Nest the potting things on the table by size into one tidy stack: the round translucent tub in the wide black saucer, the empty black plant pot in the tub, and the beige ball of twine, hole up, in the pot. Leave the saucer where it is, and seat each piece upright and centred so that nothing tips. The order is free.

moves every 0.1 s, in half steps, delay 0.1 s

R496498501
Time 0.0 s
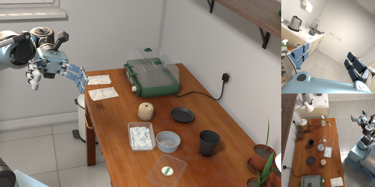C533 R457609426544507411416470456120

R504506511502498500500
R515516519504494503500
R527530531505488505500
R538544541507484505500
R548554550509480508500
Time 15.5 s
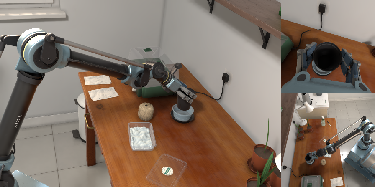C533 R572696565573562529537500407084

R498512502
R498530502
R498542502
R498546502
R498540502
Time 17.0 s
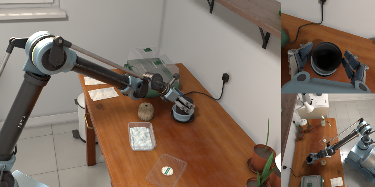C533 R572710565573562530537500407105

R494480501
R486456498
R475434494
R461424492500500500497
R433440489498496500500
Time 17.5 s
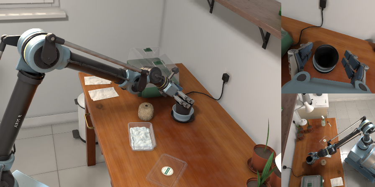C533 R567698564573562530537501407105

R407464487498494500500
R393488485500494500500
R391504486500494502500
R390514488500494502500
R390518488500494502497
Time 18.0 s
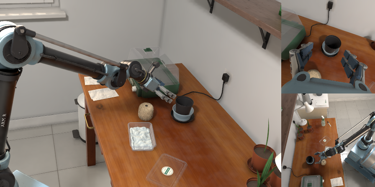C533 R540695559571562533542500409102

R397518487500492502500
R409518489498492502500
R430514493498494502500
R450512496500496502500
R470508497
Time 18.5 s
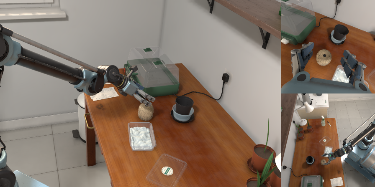C533 R519699556569563537547500412099

R484504499500498502500
hold
hold
hold
R505514505
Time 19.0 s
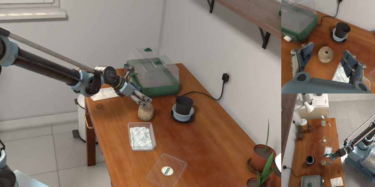C533 R517700556568564537548500412099

R513528508
R520538511
R522542514
R520536513
R515526509
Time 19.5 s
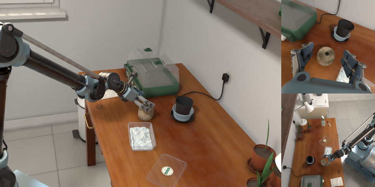C533 R522710559568563537548500412099

R509516506
R503508505
hold
hold
R498498502500502500461
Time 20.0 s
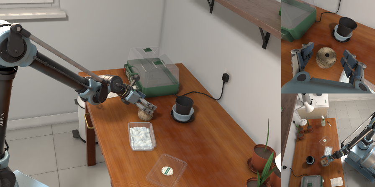C533 R524712559568564537548500412099

hold
hold
hold
hold
hold
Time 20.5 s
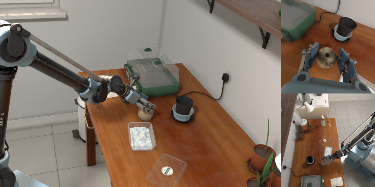C533 R524712559568564537547500412069

hold
hold
R498482500
R498460500
R498438502
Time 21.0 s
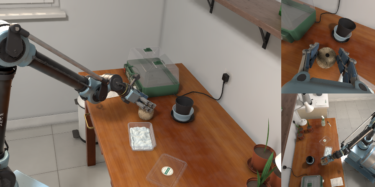C533 R524708559568564537547500412069

R502424502
R520416503
R541418507500502498500
R565434509500504498500
R579450511500506498500
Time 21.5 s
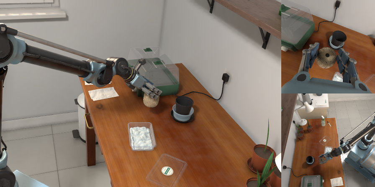C533 R533688561568564535546500411069

R589462511500508498500
R593472513500508498500
R595480512500506498500
R593484511500506498500
R586490510500506498500
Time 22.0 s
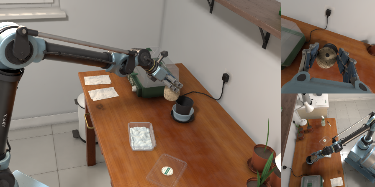C533 R558681563570564531540500409069

R571500510500506498500
R550508506
R528514505500502498500
R512512504
R502508502
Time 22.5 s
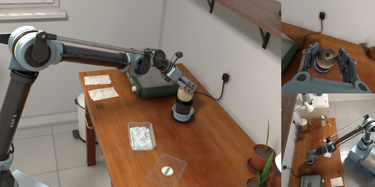C533 R571684565571564529538500407069

hold
hold
hold
R500514502
R502532502
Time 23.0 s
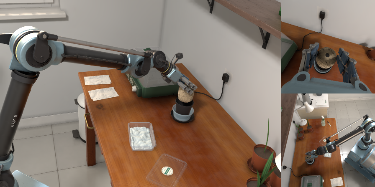C533 R571686565571564529538500407069

R500546502
R498550502
R498546502
R498536502
R498520502
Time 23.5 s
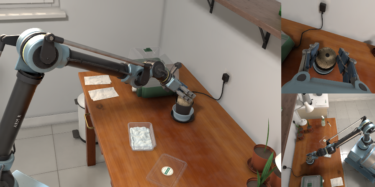C533 R571698565572563529538500407069

R498510502
hold
R498500500500502500521
hold
hold
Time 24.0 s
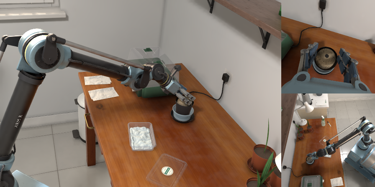C533 R571700565572564528537500407088

hold
hold
hold
R492484501
R486466498
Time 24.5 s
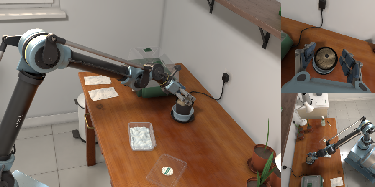C533 R571699565572564528537500407090

R477448494
R469436489
R458426485
R452426484
R452436484
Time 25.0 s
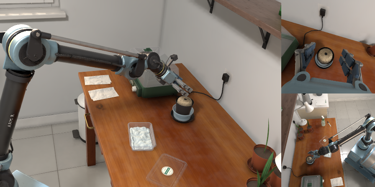C533 R562682562571564528537500407090

R458448485
R467462489
R477474494
R486484498
R490492498
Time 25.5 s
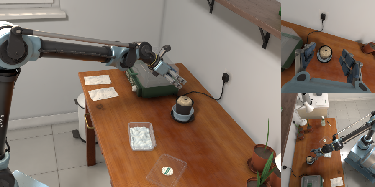C533 R554672559572564528537500407090

hold
R498498502
hold
hold
hold
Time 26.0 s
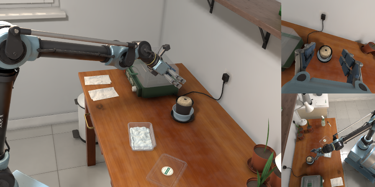C533 R554672558572564528537500407090

hold
hold
hold
hold
hold
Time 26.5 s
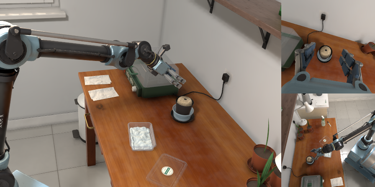C533 R554672558572564528537500407090

hold
hold
hold
hold
hold
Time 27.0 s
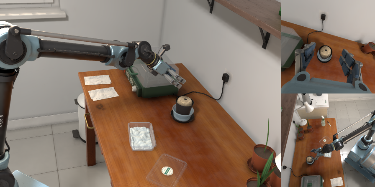C533 R554672558572564528537500407090

hold
hold
hold
hold
hold
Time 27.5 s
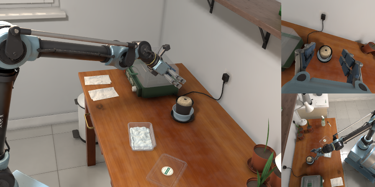C533 R554672558572564528537500407090

done
